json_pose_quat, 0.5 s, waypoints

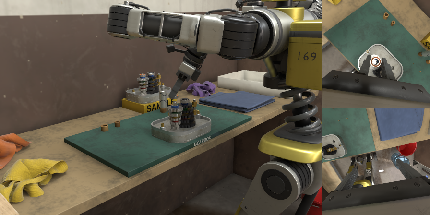R 279 -270 1139, 0 0 -100, 0 -100 0, 110. L 355 115 976, 42 28 -86, 56 -83 0, 30. Base. Camera -356 856 1228, 69 -66 -28, -70 -72 -3
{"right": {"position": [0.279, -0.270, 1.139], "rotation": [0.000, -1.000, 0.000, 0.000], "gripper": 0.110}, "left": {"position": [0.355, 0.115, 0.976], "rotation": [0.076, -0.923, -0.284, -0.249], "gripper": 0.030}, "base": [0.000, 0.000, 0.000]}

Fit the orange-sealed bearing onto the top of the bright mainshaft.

{"right": {"position": [0.280, -0.270, 1.139]}, "left": {"position": [0.350, 0.115, 0.969], "rotation": [0.077, -0.923, -0.285, -0.246], "gripper": 0.000}}
